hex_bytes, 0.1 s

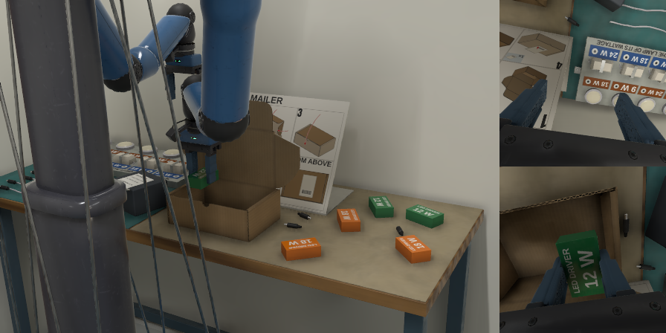R -138 559 1538, 0 100 0, -86 0 51, 44. L -195 413 1797, 0 100 0, -86 0 51, 94. Base. Camera 670, -1 33 94, 100 3 0

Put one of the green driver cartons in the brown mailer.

7FE8008E5800800800979800800800800800800000800800800
